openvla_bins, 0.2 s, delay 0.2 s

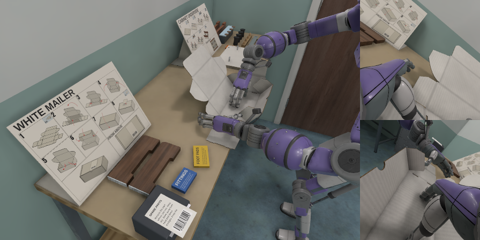R 291 -98 1123, -1 78 63, -54 53 -66, 94, tips 15 -8 124, 21 101 126, 4 102 125, -12 101 122. L 166 -24 989, 1 -34 94, 100 0 -1, 96, tips 15 37 106, 21 -129 107, 4 -130 108, -13 -131 104. Base. Camera 1455, -1 -77 -63

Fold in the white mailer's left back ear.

128 128 128 128 128 128 251 128 128 128 128 128 128 128 128 128 128 128 128 132 127 132 128 145 142 255 128 128 128 128 128 128 128 128 128 128 128 128 128 128 128
